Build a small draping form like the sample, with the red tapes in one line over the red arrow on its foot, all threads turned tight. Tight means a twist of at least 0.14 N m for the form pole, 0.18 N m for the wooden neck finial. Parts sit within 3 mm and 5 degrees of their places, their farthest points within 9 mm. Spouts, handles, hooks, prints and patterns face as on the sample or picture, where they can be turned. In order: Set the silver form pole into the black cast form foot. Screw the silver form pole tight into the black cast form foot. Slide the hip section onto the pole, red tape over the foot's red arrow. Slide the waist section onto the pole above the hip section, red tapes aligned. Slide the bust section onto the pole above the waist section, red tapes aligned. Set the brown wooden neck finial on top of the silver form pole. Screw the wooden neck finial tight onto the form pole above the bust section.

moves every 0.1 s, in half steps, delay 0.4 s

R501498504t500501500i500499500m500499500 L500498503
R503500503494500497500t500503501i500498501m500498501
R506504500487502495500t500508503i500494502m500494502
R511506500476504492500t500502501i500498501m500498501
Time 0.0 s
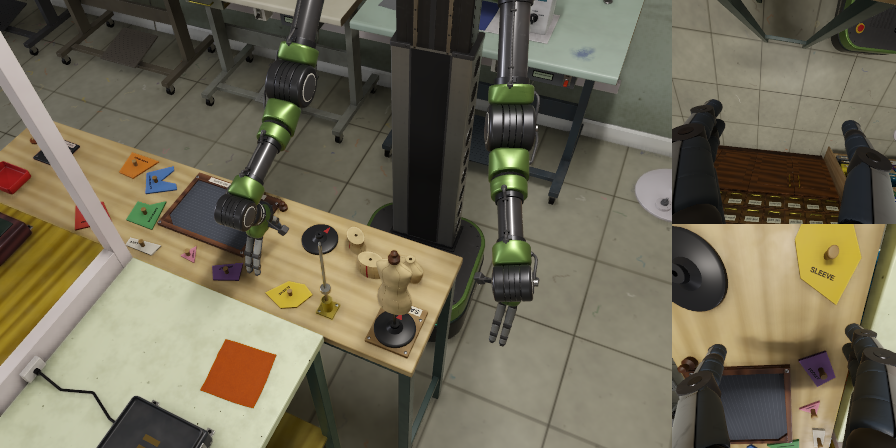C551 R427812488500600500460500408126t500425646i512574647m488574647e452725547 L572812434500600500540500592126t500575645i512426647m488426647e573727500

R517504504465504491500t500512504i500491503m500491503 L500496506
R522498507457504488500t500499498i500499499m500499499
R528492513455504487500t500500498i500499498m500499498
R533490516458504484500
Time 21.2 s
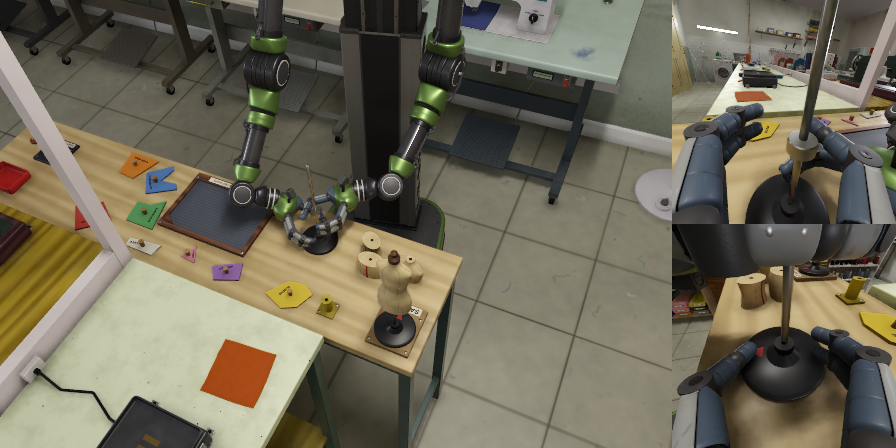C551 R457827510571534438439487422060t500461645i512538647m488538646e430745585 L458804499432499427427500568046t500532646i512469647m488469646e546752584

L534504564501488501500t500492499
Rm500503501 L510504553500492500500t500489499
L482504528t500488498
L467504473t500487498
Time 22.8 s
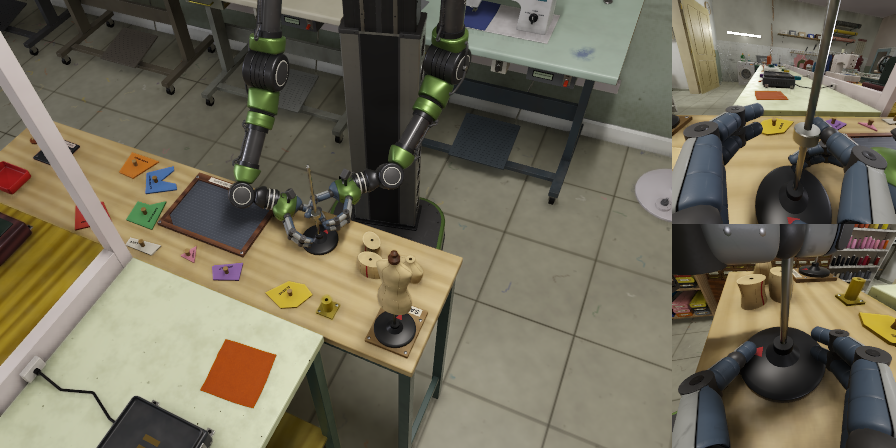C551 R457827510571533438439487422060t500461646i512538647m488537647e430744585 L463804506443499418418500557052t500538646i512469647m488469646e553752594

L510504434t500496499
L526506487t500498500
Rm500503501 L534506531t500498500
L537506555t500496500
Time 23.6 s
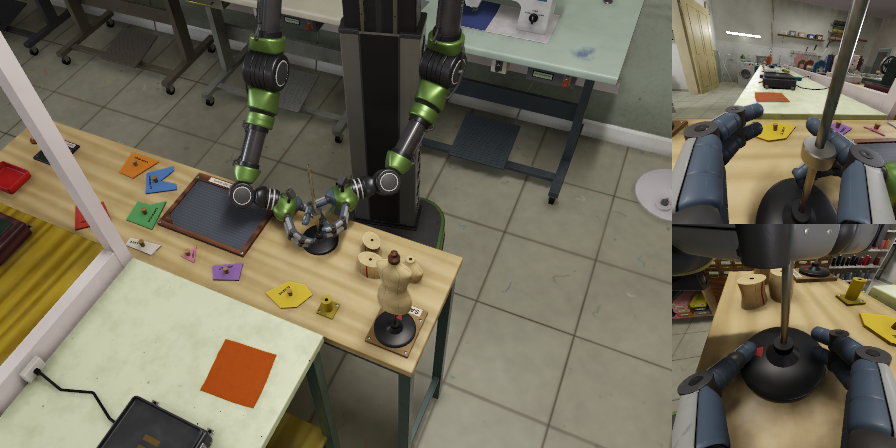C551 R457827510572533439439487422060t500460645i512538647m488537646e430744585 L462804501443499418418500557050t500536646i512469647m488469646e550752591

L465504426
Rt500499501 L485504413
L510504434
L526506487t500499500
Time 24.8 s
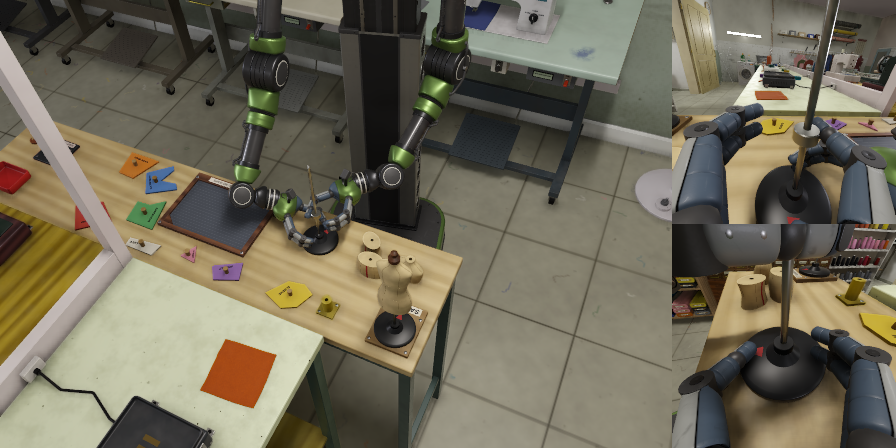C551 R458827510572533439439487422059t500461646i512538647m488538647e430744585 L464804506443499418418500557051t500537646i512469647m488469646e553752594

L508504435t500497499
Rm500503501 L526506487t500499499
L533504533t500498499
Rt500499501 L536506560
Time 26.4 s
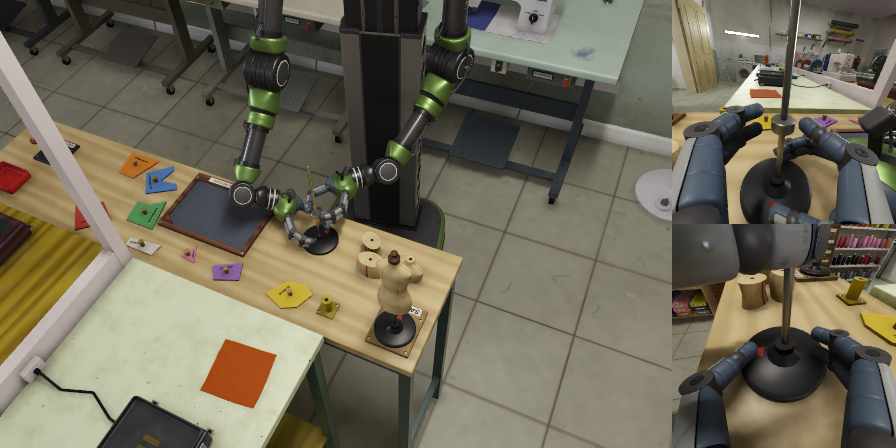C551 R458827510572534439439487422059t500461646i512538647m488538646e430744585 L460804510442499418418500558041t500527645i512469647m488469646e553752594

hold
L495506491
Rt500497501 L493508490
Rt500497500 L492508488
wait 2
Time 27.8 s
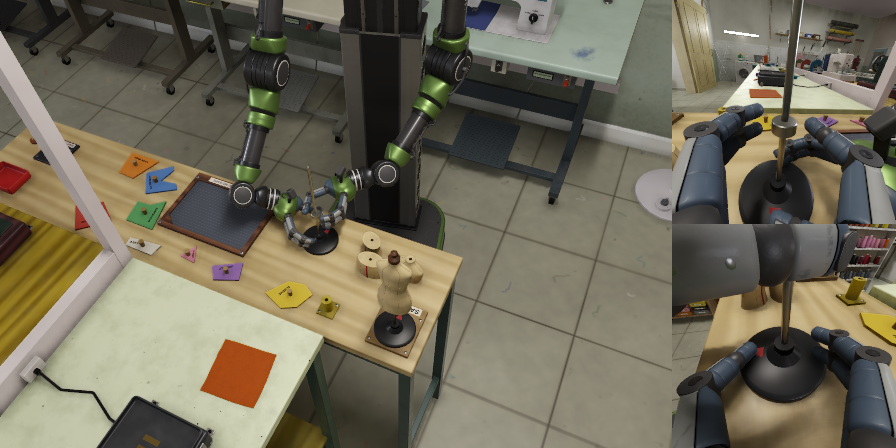C551 R458827510571534439439487422060t500461645i512538647m488538646e430744585 L459805507442499419419500558046t500532645i512469647m488469646e551752592

L530504494
Rt500498501 L531504534
L533504559t500494500
Rt500499501m500506501 L530504565t500491499
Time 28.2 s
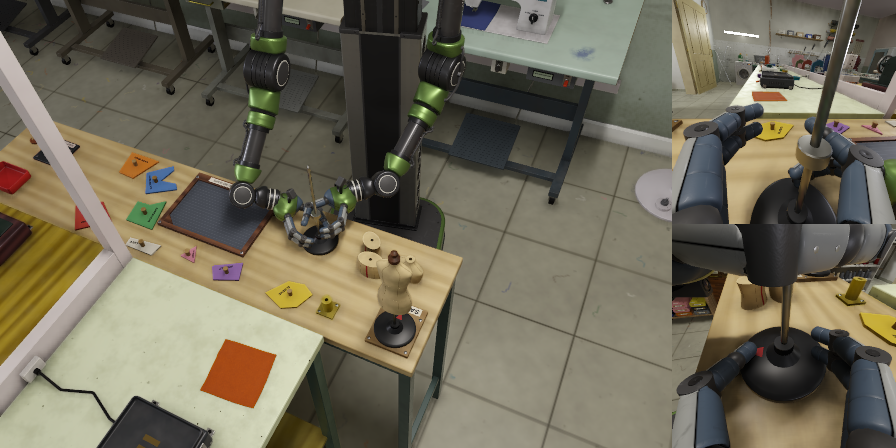C551 R458827510571534439439487422060t500460645i512538647m488537646e430744585 L460805497442499419419500558047t500533645i512469647m488469646e546752586

L508504553t500488499
Rt500499501m500506501 L482504528t500487499
L466506474t500486498
L464504425t500489498
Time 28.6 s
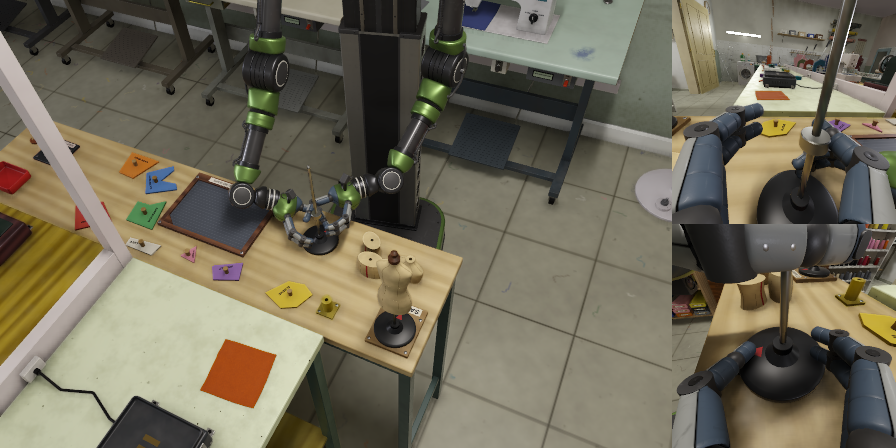C551 R458827510572533439439487422060t500460646i512538647m488537647e430744585 L464805503443500418418500557054t500540646i512469647m488469646e551752593

Rm500505500 L484504412
L509504432
L526506487
L534506531t500497500
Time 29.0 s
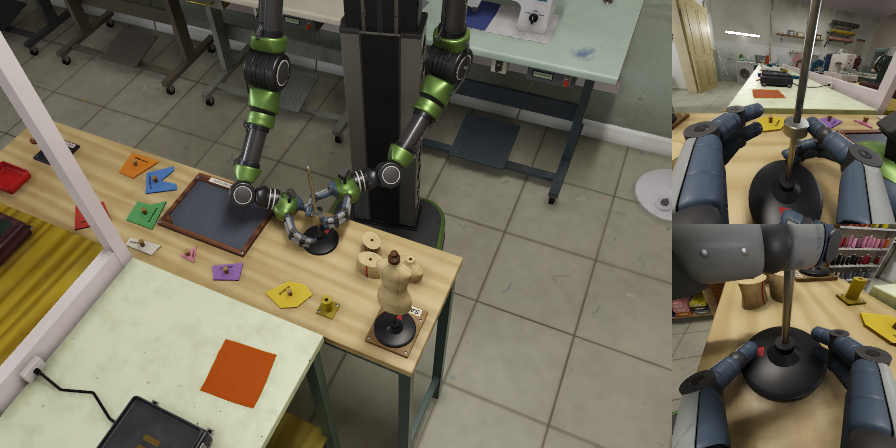C551 R458827510571534439439487422059t500462646i512538647m488538647e430744585 L461805503442499418418500558043t500529645i512469647m488469646e550752590

L537506558
L535506565
Rt500499500 L512506554t500489498
L485506530t500487498
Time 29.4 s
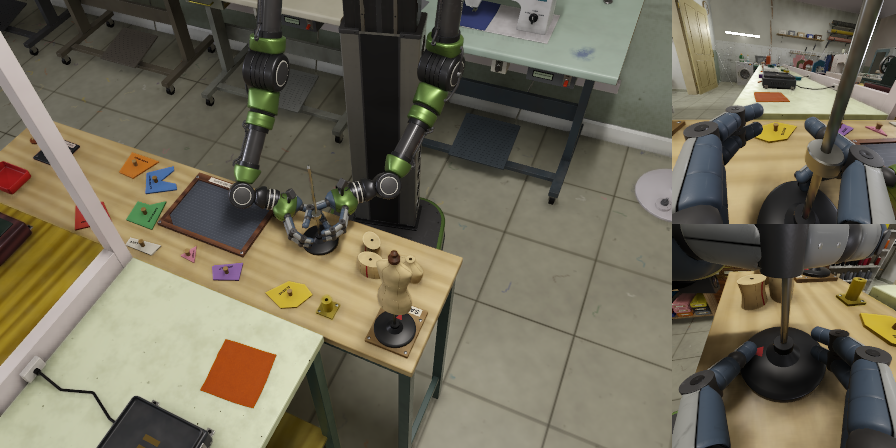C551 R458826510572533439439487422060t500460646i512538647m488537647e430744585 L461804498443499418418500557047t500533646i512469647m488469646e548752588

L467506476t500485497
Rt500498500 L465504426
L485504413t500492498
L510504434t500496499
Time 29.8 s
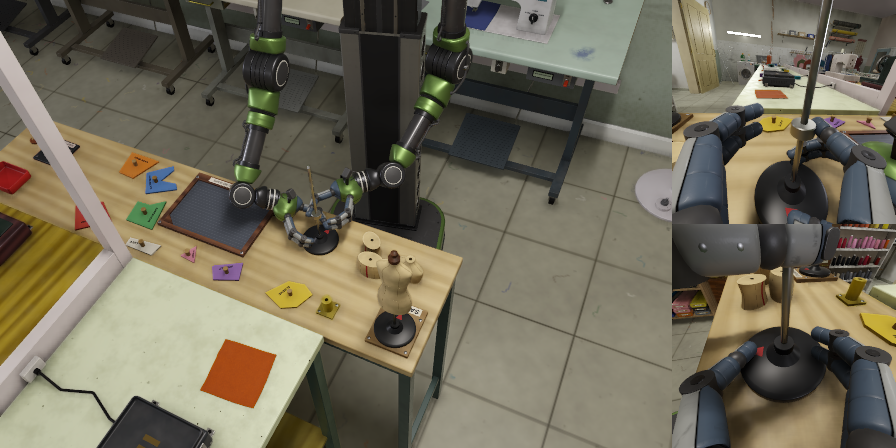C551 R458827510572533439439488422059t500461646i512538647m488538647e430744585 L463805507443499418418500557048t500535646i512469647m488469646e553753594

L526506487t500498500
Rm500506501 L534506531t500497500
L537506558t500495500
L534506567t500493499
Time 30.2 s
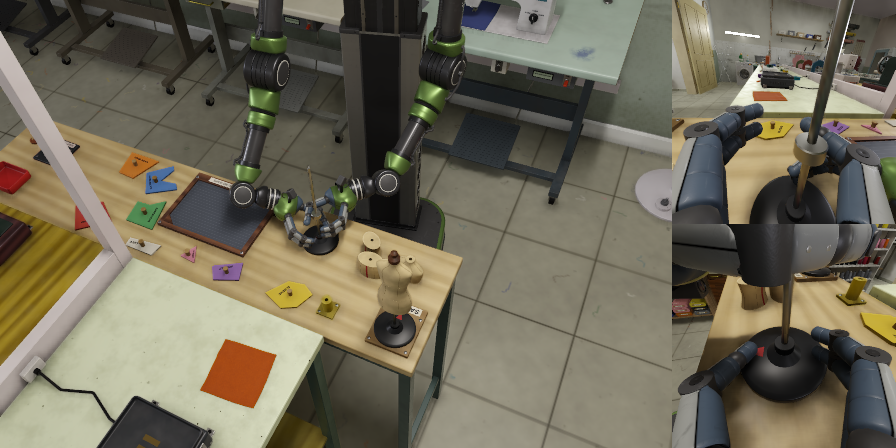C551 R458827510571533439439487422060t500461645i512538647m488538646e430744585 L460805497442499419419500558042t500528644i512469647m488469646e546752586

Rm500508501 L512506554t500489498
L485506530
L467506476t500486497
L465506426t500488498
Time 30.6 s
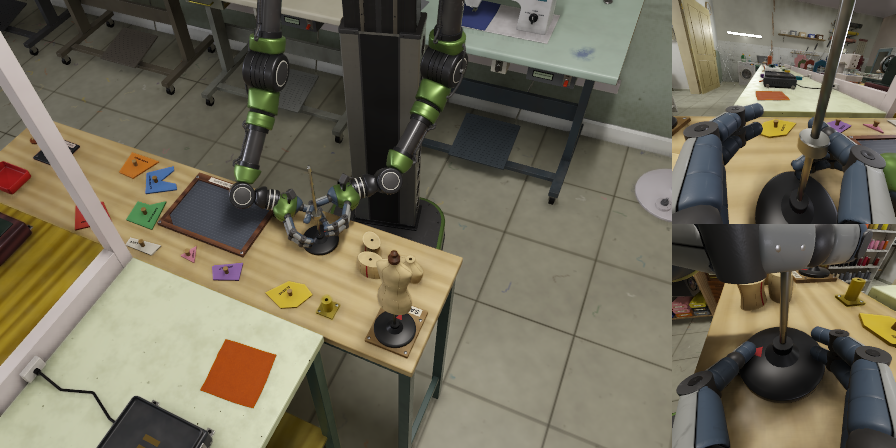C551 R458827510572533438439487422060t500460645i512538647m488537647e430744585 L463805503443499418418500557051t500537646i512469647m488469646e551752592

L485504413
L510504434t500496499
L527504488t500498499
Rt500498501 L535506533t500498500
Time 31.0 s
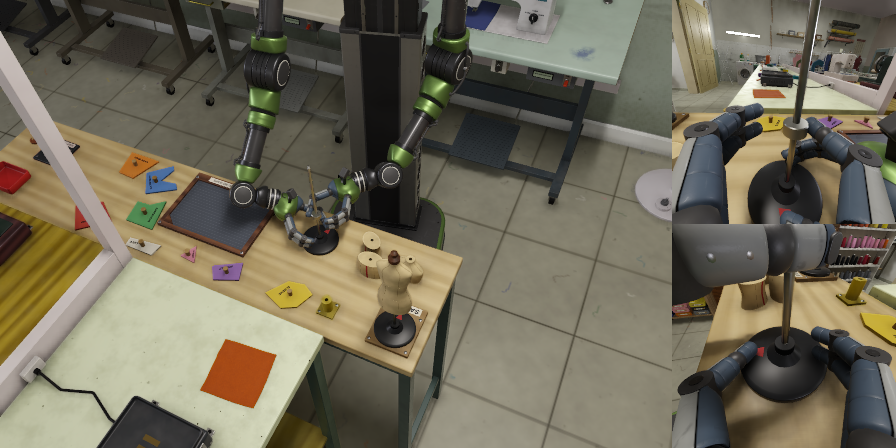C551 R458827510571534438439487422059t500462645i512538647m488539647e430744585 L460805503442499418418500558041t500527645i512469647m488469646e549752590

Rt500499501 L537506561t500496500
L534506567
L510506556t500489498
Rm500508500 L485506530
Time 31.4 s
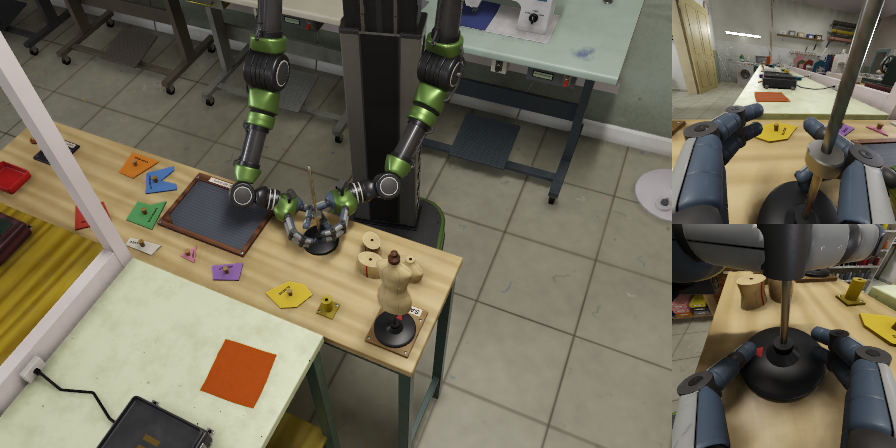C551 R458827510572533438439487422060t500460645i512538647m488537647e430745585 L461805497443499418418500557046t500533645i512469647m488469646e548752587

Rt500499500m500508500 L467506476t500486497
L465506426t500489498
L484504414
Rt500497501m500506500 L508504435
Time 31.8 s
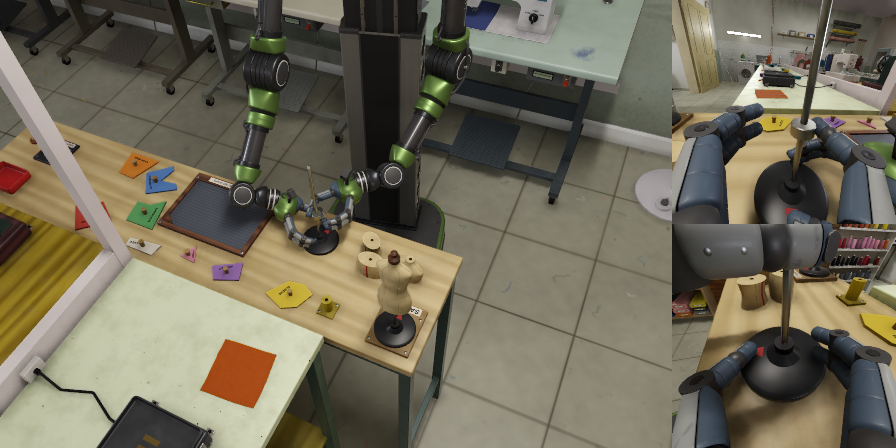C551 R458827510572533439439487422059t500461646i512538647m488538647e430744585 L463805507443499418418500557048t500534646i512469647m488469646e552753594

L526504490t500498500
L534504534t500498500
L536506560t500496500
Rm500508501 L534506567
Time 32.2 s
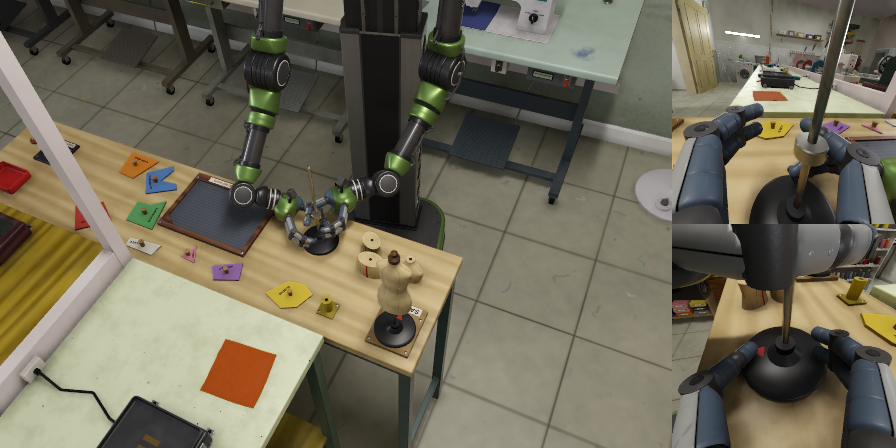C551 R458827510572533439439487422060t500461645i512538647m488538646e430744585 L460805497442499419419500558041t500528645i512469647m488469646e546752586

Rt500499500 L510506556
Rt500499500 L485506530t500488498
L467506476t500486497
L463504428
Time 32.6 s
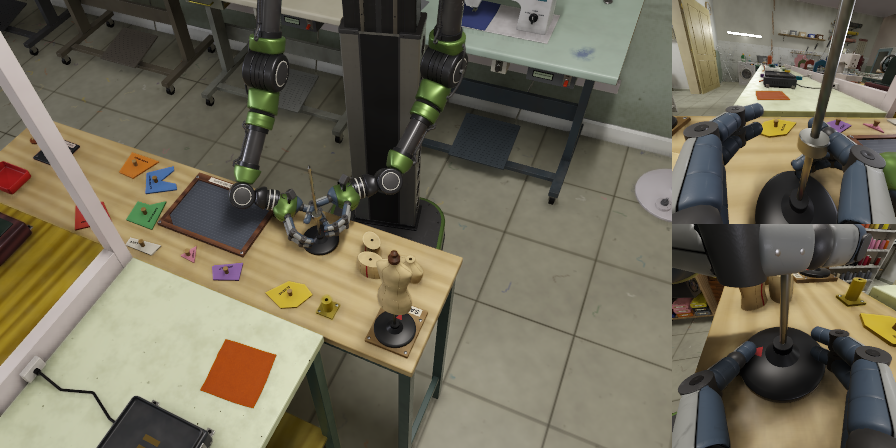C551 R458827510572533439439488422060t500460646i512538647m488537646e430744585 L463805503443499418418500557051t500537646i512469647m488469646e551752592

L484504414
L508504435
Rt500497500 L526504490t500499500
L534504534t500499500
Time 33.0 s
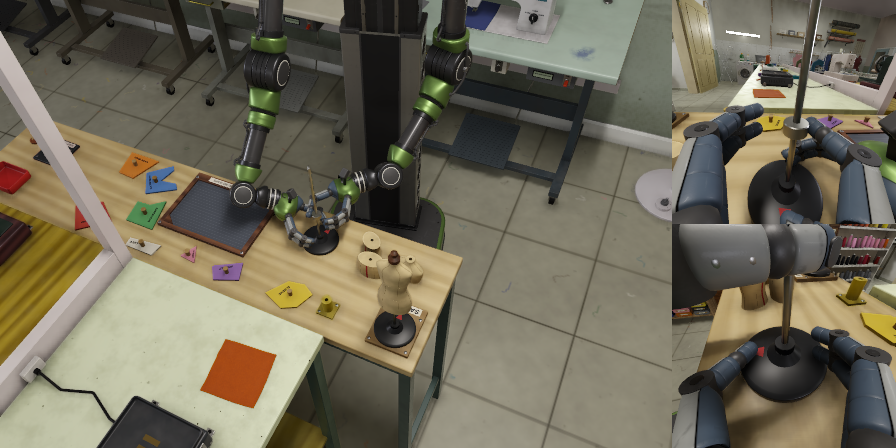C551 R458827510571534438439487422059t500462645i512538647m488539646e430744585 L461805503442499418418500558041t500527645i512469647m488469646e549752590

L536506560
L533506565
Rt500500501 L510506556
Rm500509501 L487506542t500488498
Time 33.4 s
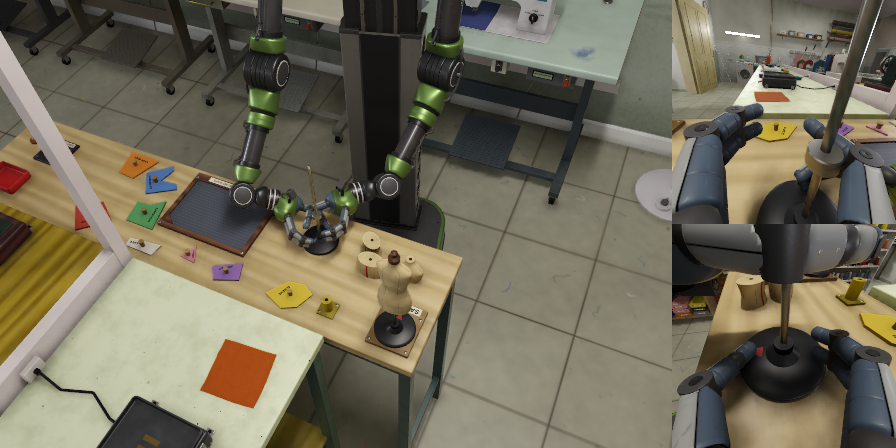C551 R458827510571533438439487422060t500460645i512538647m488537646e430744585 L461805498443499418418500557047t500533645i512469647m488469646e548752587

L475506526t500487498
L475504517t500489498
L483504508
Lt500499500
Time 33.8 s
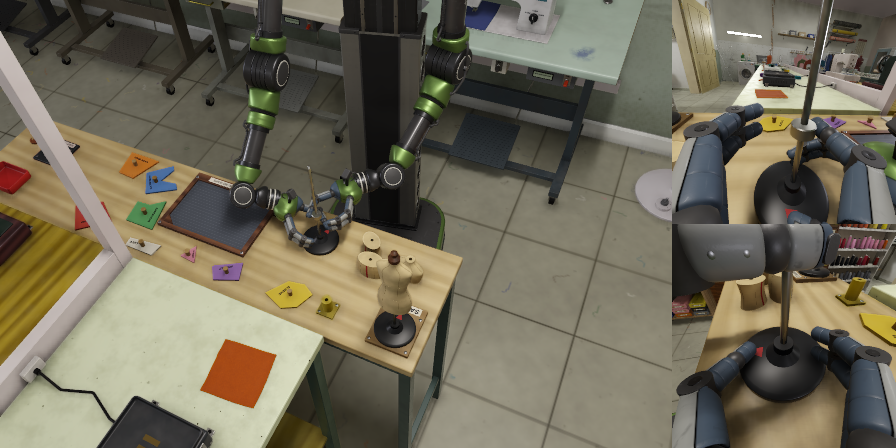C551 R458827510571533438439487422060t500461645i512538647m488538647e430744585 L463805507443499418418500557048t500534646i512469647m488469646e552752594

Lt500506501
Rm500507501 Lt500508501
hold
Rt500497501
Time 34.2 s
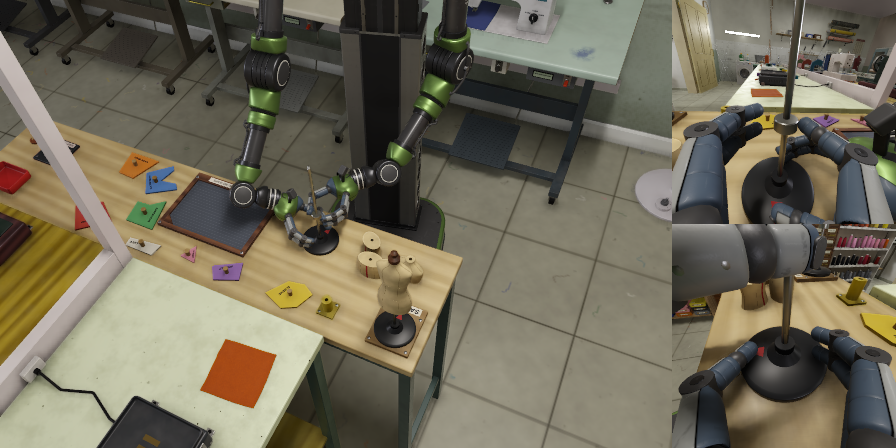C551 R458827510571534439439487422059t500462646i512538647m488539647e430744585 L461805509442499418418500558038t500524644i512469647m488469646e552752594

L494502497t500491500i500508500m500508500
Rm500506501 Lt500489500i500512500m500511500
Rt500497500 L494502497t500489500i500512500m500511500
Lt500500501i500503500m500504500
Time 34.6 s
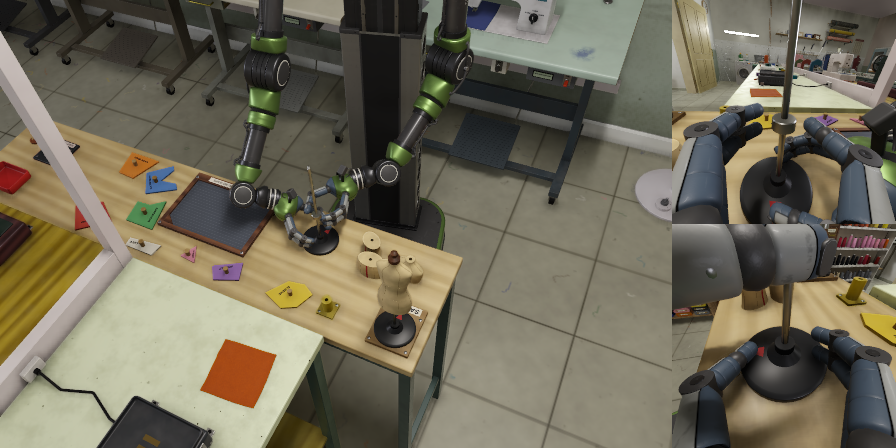C551 R458827510571534438439487422059t500462646i512538647m488539647e430744585 L460805509442499419419500558045t500531645i512469647m488469646e552752594

Lt500492498i500506498m500506499
Rt500497500m500507500 L496504496t500497500i500503500m500502500
Lt500496500i500504500m500504500
Lt500495498i500504499m500505499
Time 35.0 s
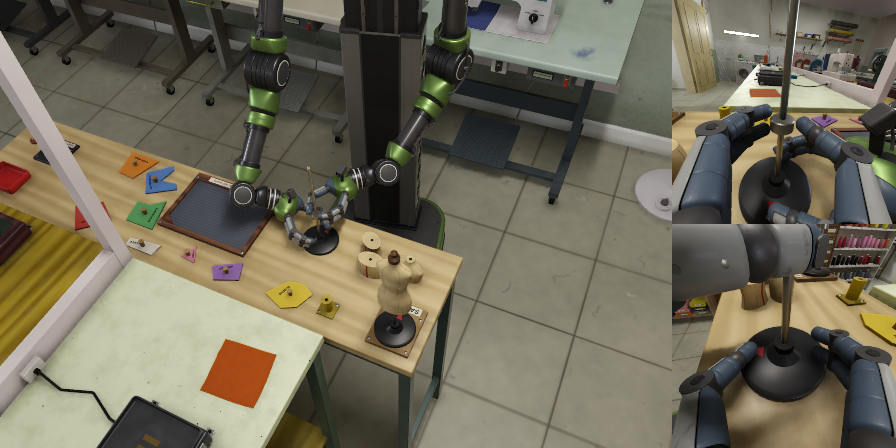C551 R458827510571533438439487422060t500461646i512538647m488538647e430744585 L460805510442499419419500558024t500521645i512480647m488479646e552752594

L497502494501508501500t500482492i500514495m500514495
L498502491501522501500t500473485i500521490m500521491
L500504492500534500500t500477488i500518492m500519492
L502504490501542499500t500478489i500513495m500520492
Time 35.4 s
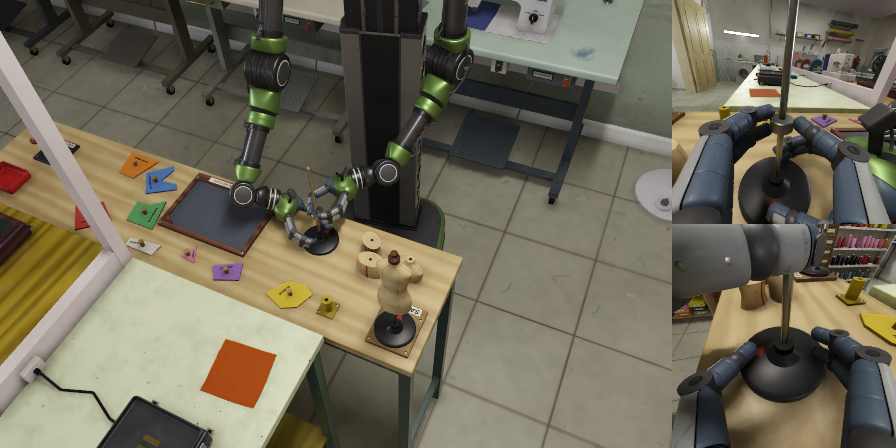C551 R458827510571534438439487422060t500461645i512538647m488538646e430744585 L460805510442499419419500558020t500519645i512482647m488481646e552752594

Rm500507501 L503504492501546499500t500479490i500511496m500518493
L503504492501548499500
L502504490501548499500
Rt500498501 L502504490501548499500
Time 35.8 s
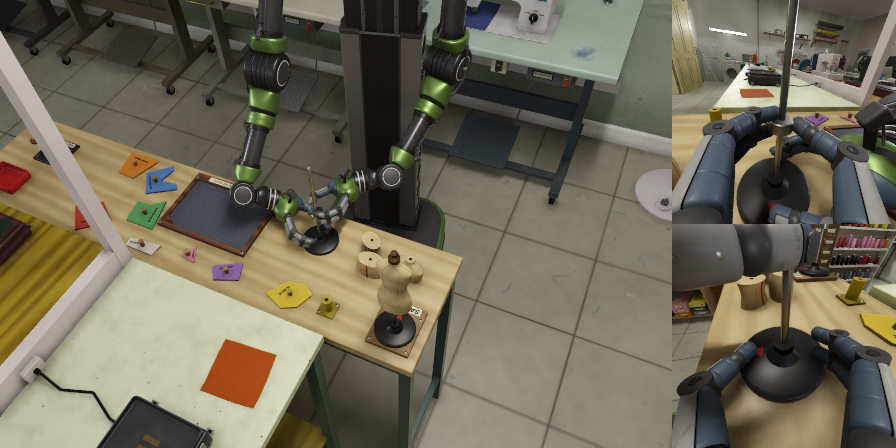C551 R458827510571533438439487422060t500461645i512538647m488538646e430744585 L460805509431499428428499569014t500516643i512488644m488483645e550752591

L502504490501548499500t500480491i500510497m500517494
L502504490500548500500
L500504489500548500500i500509497m500515495
Rt500497501 L500504489499548499500t500480491i500508497m500513495
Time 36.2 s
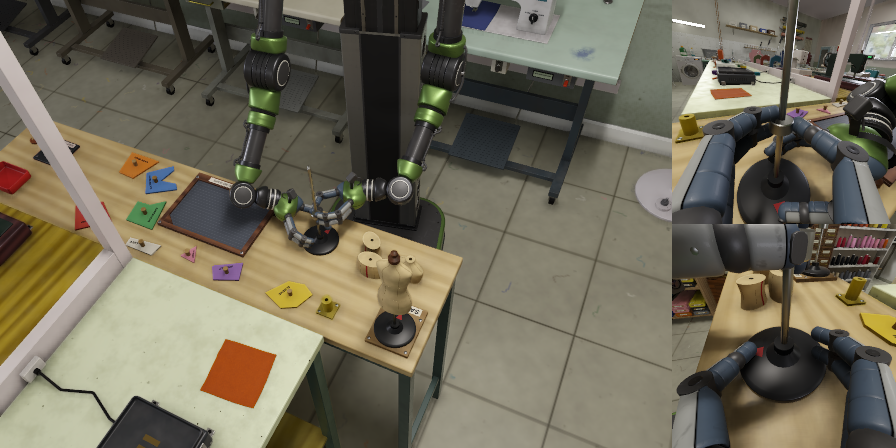C551 R458827510571534438439487422060t500461645i512538647m488538646e430744585 L460805509414499448448499586013t500516644i512488644m488483645e547752582

L500504489501542499500t500482492i500507498m500509497
Lt500484493i500505499m500506498
Lt500484493i500504500m500504499
L499502496t500485493i500503500m500503500
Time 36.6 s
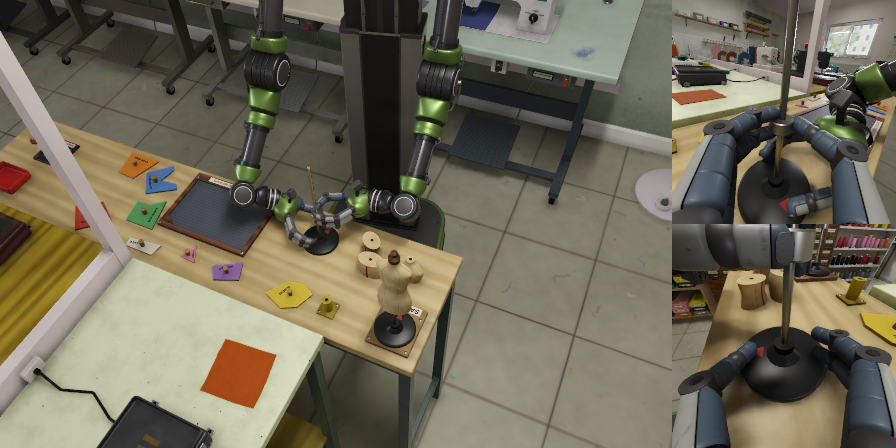C551 R458827510571534438439487422060t500461645i512538647m488538646e430744585 L460805509404499472472500596012t500516644i512488644m488487644e542748566

Lt500486494i500503500
Li500503499
Lt500488495
Rt500496501m500506501 Lt500491497i500503499m500503499
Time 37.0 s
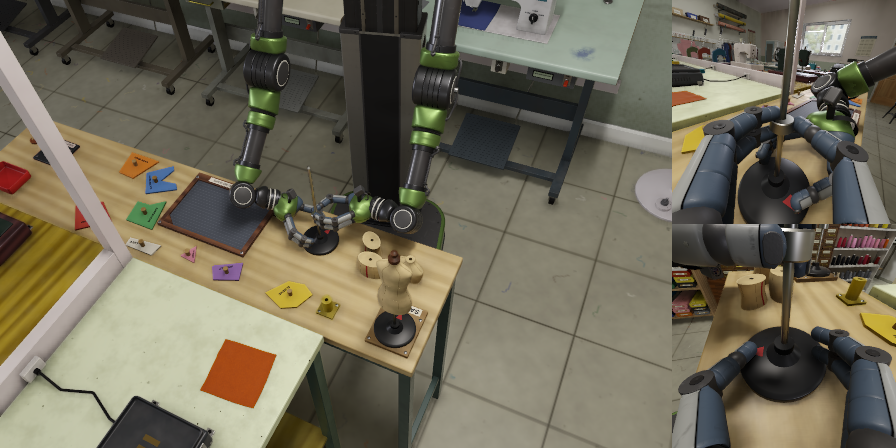C551 R458827510571533439439488422060t500461646i512538647m488538647e430744585 L461805509402499483483499598012t500517644i512488645m488487644e539744557

Lt500497499i500501500m500501500
L495504491t500501500i500499500m500499500
Lt500502500i500498500m500498500
Rt500496500 Lt500503500i500496500m500496500
L495502491499502499500t500504500i500494501m500494501
R498532504 L496502490t500514500i500481501m500483501
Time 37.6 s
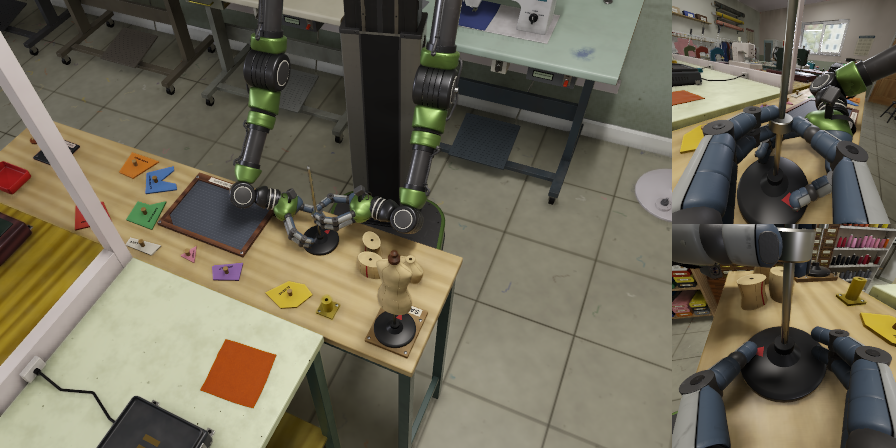C551 R458827510571534439439488422060t500461646i512538647m488538647e430744585 L461805509401500483483499599013t500517644i512487645m488486645e539744557

R498518504 Lt500512501i500478502m500479502
R498502504 L496502490500500500500i500475502m500477502
R497490503 Li500474503m500477502
R497480503m500506500 L499502499i500494500m500496500
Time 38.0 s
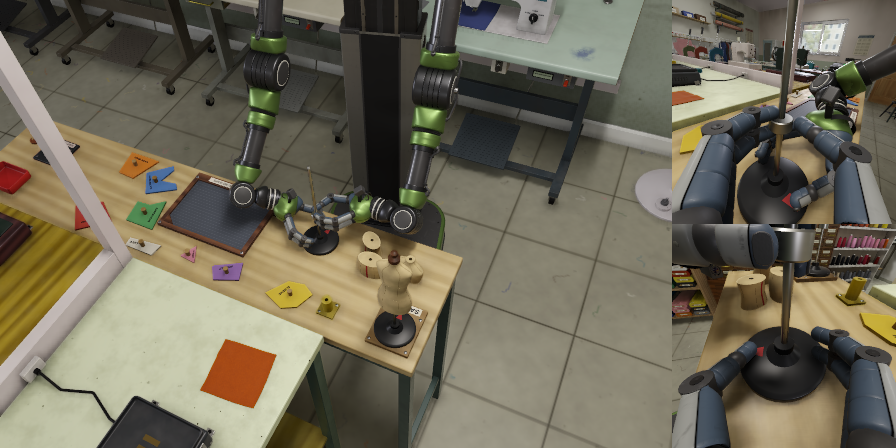C551 R458827510571534438438487422060t500461646i512538647m488538647e430744585 L461805509401500484484500599020t500522644i512485644m488484645e539744556

R498478504m500503500 Lt500501500i500504500m500504500
Rt500504499i500497499m500497499 Li500508500m500507500
Rt500514498i500491499m500488499 Lm500505500
Rt500524495i500484497m500481497
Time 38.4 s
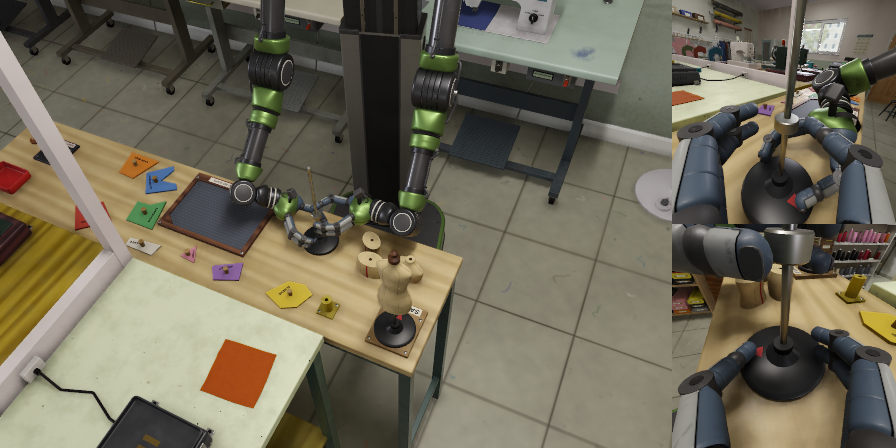C551 R457826509570537439438487422065t500458646i512538647m488543648e433748592 L460806507401500485485499599053t500531645i512461647m488462647e539744556

Rt500499500i500503500m500498499
Rm500504500
hold
hold
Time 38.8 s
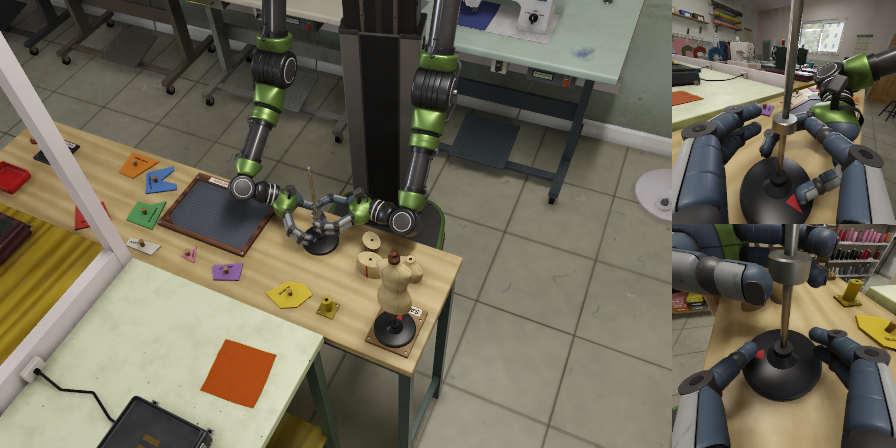C551 R457823510569538439439486422046t500469644i512530646m488534646e434748595 L460805508401500485485500599047t500532645i512468647m488468647e539744556

hold
hold
R501500501
hold
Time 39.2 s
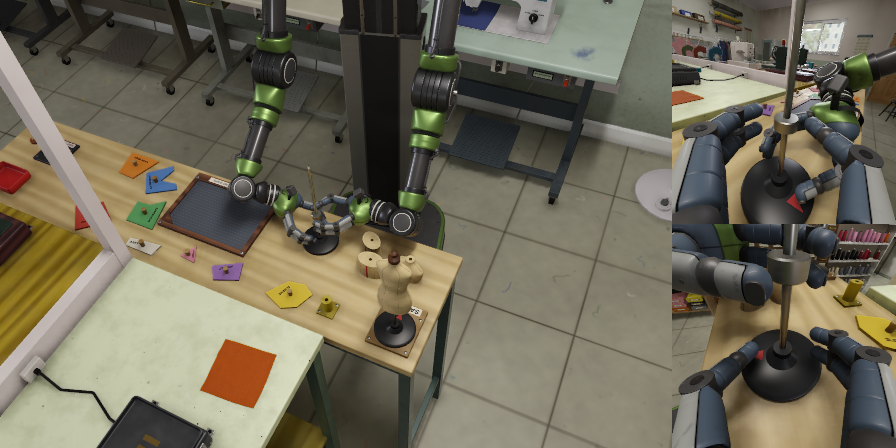C551 R457824510569538439439486422058t500462645i512537646m488537646e434748595 L460806508401500485485500599046t500532645i512469647m488468647e539744556

hold
hold
hold
R490488512 L520498506
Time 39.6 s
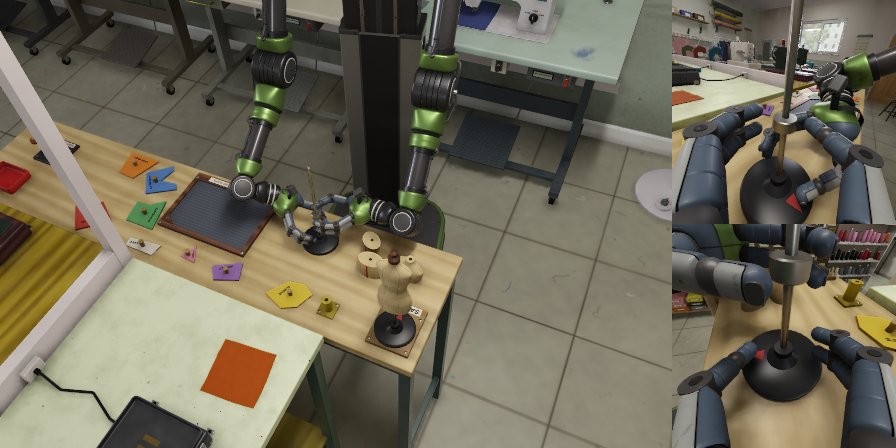C551 R457824510569538439439486422059t500461645i512538646m488538646e434748595 L460806508401500484485500599046t500532645i512469647m488468647e539744556

R476476524499500501500 L541498509t500501500i500499500
R459460538494496505500 L570496509501498499500
R449452545488492511500 L590492507502494496500t500504500i500497500m500497500
R449456539481488520500 L595486494505488490500
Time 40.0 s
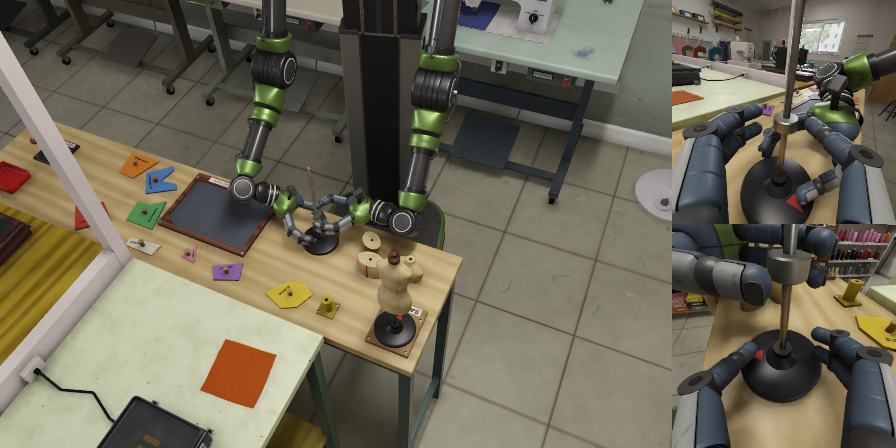C551 R457823510569538439439486422059t500461645i512538646m488538646e434748595 L461806508401500485485500599046t500532645i512469647m488468647e539744557

R453466529475484529500 L590482483506484486500t500504500i500496500m500496500
R460476518470482533500 L580480472508480485500t500504500i500496500m500496500
R463482513470478536500t500499500i500501500m500501500 L575480466508478482500t500504500i500496500m500496500
R463484510472476537500 L571482465508476482500t500505500i500495500m500495500
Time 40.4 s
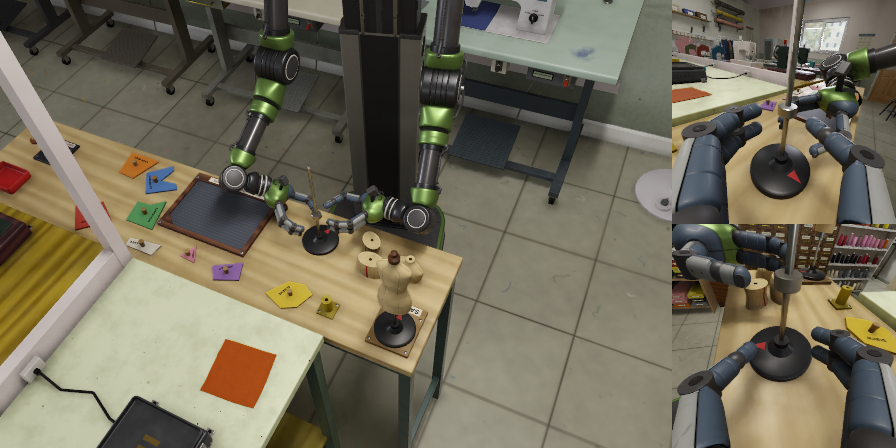C551 R450817516569538439442479421059t500461645i512538646m488538646e436751603 L473805509402502482482499598051t500535645i512467647m488467647e546748566

R464484511472476537500 L570484463509476481500
R464484511474474537500 L568488462509476481500t500505500i500495500m500495500
R464482511474472537500t500499500i500501500m500501500 L568490459509476481500i500496500m500496500
R464482511477472537500 L567494458508476482500t500505500i500494500m500494500
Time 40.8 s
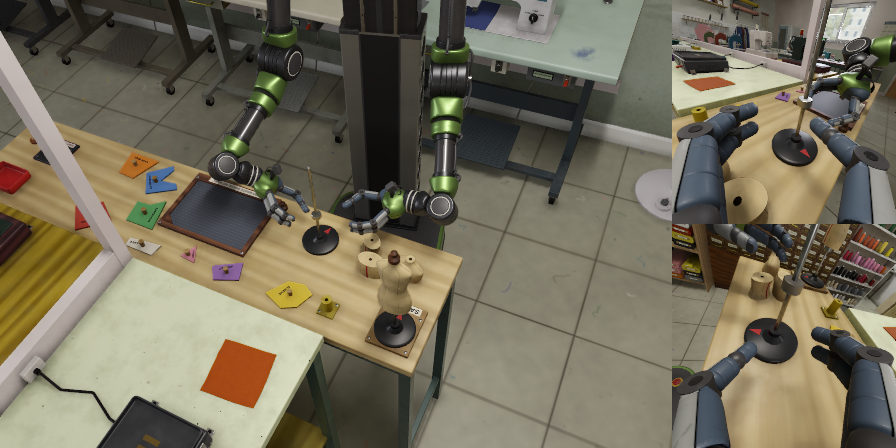C551 R443814518569541440457456421060t500461645i512538646m488538646e437751607 L486802503405513471471497596059t500539645i512463647m488463647e551751576

R463482513480470537500 L566498456508476482500i500496500m500496500
R461484511480470537500 L564502455508476482500t500505500i500494500m500494500
R461482511483468537500t500499500i500501500m500501500 L563504453509476481500i500497500m500496500
R461482511484466536500 L562506452509476481500t500506500i500494500m500494500
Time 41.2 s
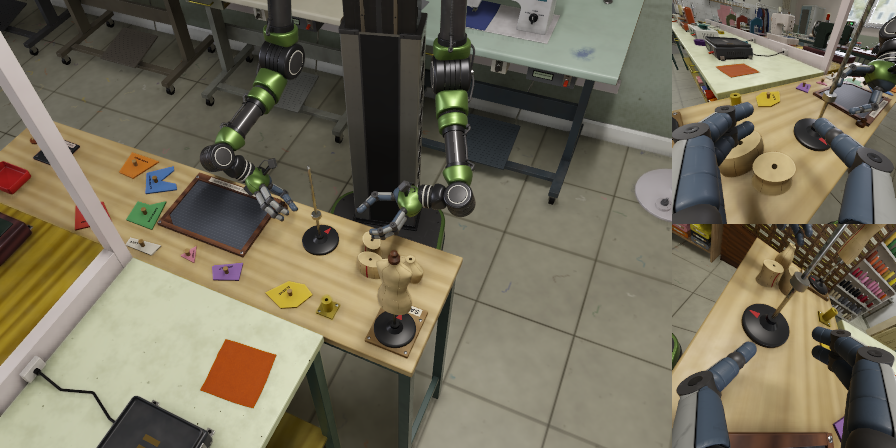C551 R437811520569547444480438424062t500460645i512539646m488539646e438752609 L497801496412525460458496591069t500544645i512458647m488458647e552752581

R463482513486466538500 L559510452509478481500t500504500i500497500m500497500
R460482512488464538500 L559514449509478481500t500506500i500494500m500494500
R460480512491464538500 L557516450508478482500t500503500i500496500m500496500
R460480512493464536500 L551516455506480483500t500504500i500495500m500495500
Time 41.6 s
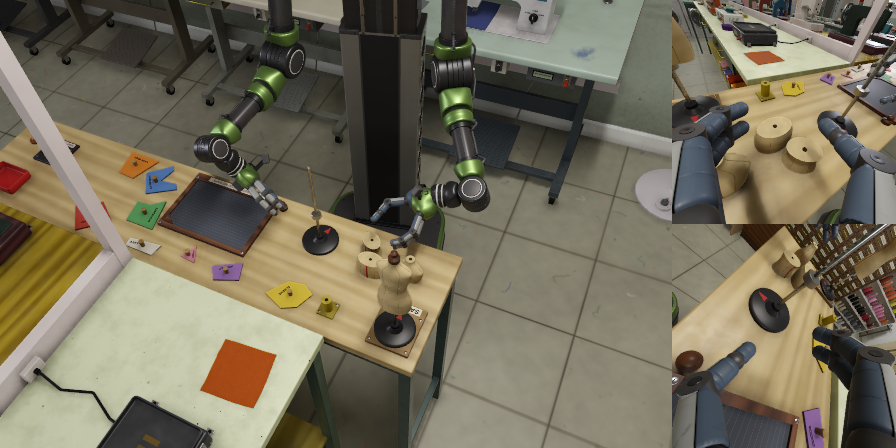C551 R431809522567555451507429430063t500459645i512539646m488539646e439752610 L508802489421536451446496584079t500549645i512453647m488452647e553752582

R460480512496464537500t500499500i500501500m500501500 L541514462506482486500t500503500
R460480512497462535500 L527510476
R458478514500462535500i500502500
R458478514503462536500m500501500 L504500499500498497500
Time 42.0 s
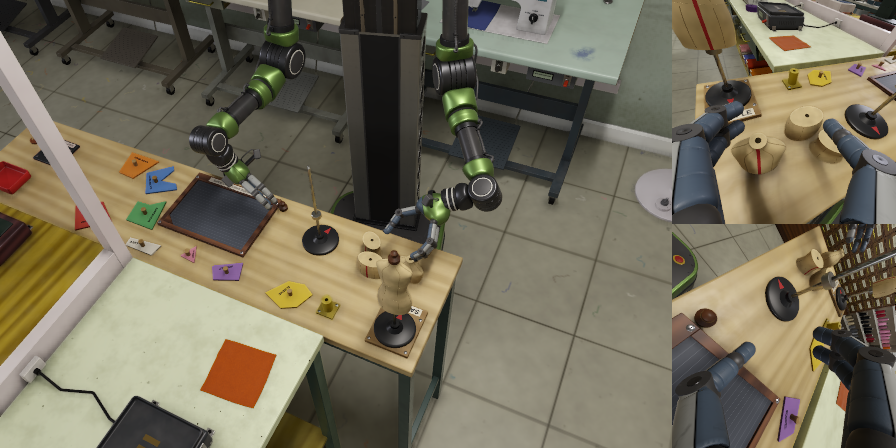C551 R424806524564566461535429439063t500459645i512539646m488540646e438752609 L517804480431546444436498577089t500554645i512447647m488447647e554751579

R457478512506462536500
R457478512507460534500
R457478512511460533500t500499500m500501500
R456478514514460533500
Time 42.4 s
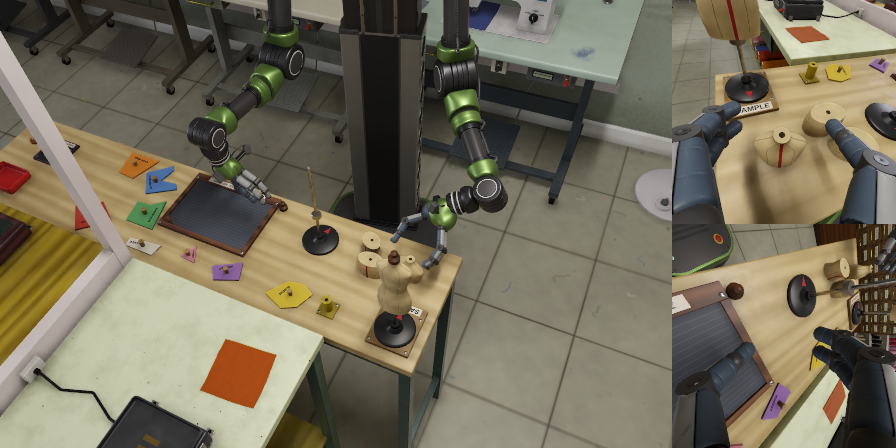C551 R417803526557578473560438449065t500458645i512541646m488540646e438751608 L521806477436550442432499574093t500556645i512446647m488445647e555751578

R457478512516462532500
R457478512520462531500
R457478515521464529500t500499500i500501500m500501500
R457476515526464528500
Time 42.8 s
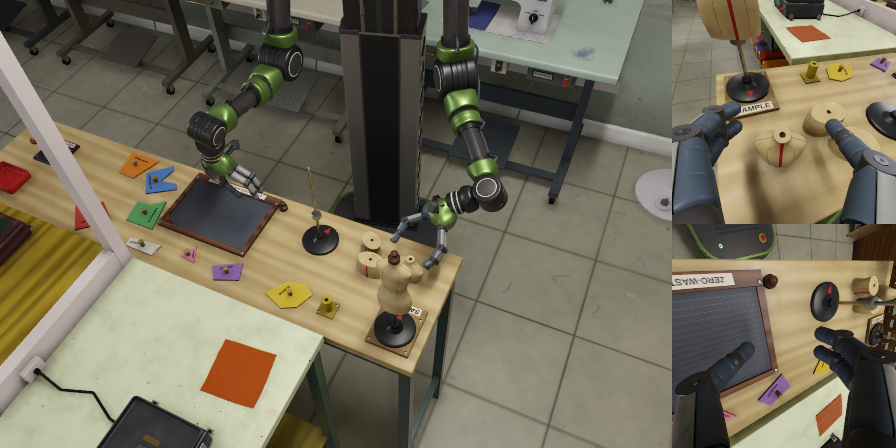C551 R410800528545589488581454463066t500458645i512541646m488541646e437751605 L521806477436550441432500574093t500556645i512446647m488445647e555751578

R458476514527464527500
R458476514531466525500
R460476512534468523500t500499500i500501500m500501500
R460476512537470523500
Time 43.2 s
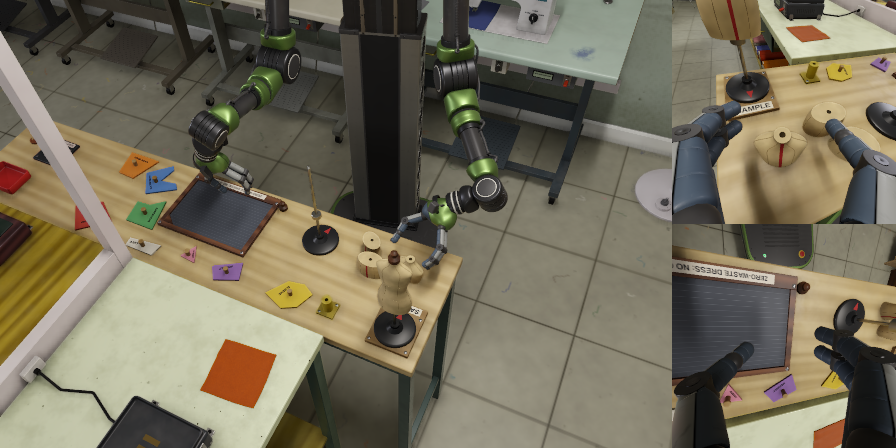C551 R402797530530595507593472477067t500457645i512542646m488541646e436750601 L521806477436550441432500574093t500556645i512446647m488445647e555751578

R460478512540472520500
R461478514542472519500
R463476513542474516500t500499500m500501500
R465476513545476513500
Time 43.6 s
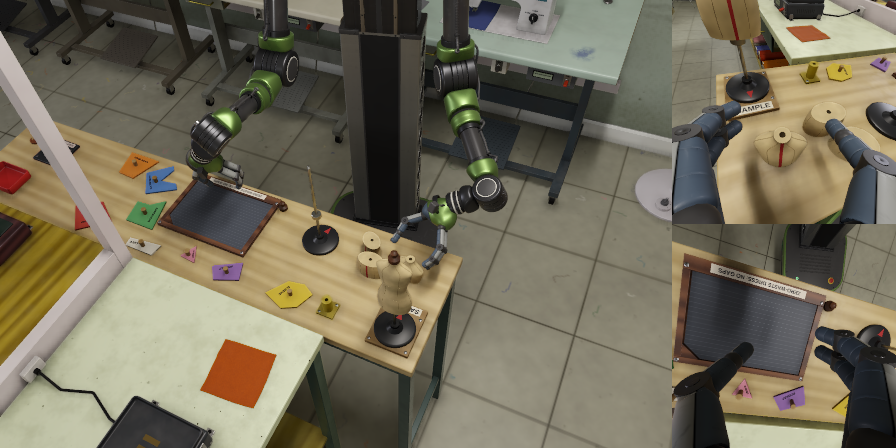C551 R395793532514595529599488491068t500457645i512542646m488542646e435749595 L521806477436550441432500574093t500556645i512446647m488445647e555751578

R465476513546478512500
R467478511548480511500
R468478513548482511500i500501500m500501500
R470478511549484509500
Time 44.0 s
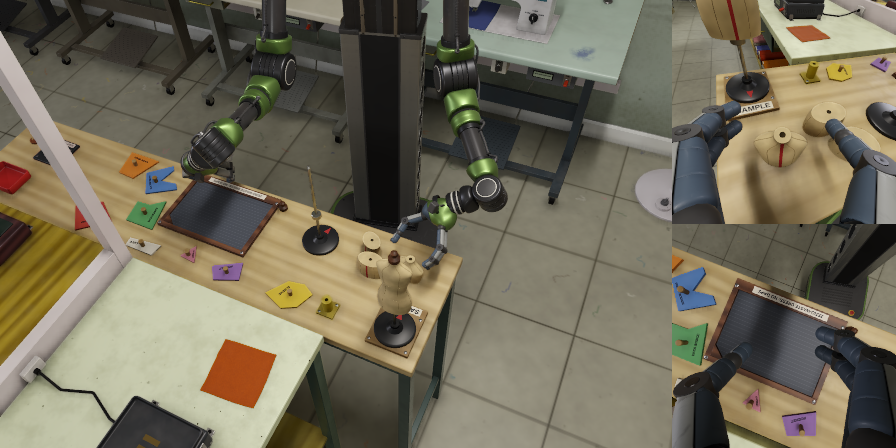C551 R388789535499586551600498505069t500456645i512542646m488542646e434746589 L521806477436550441432500574093t500556645i512446647m488445647e555751578

R473478512548484508500
R477478510544486506500
R483482511535490503500
R488488508524494502500
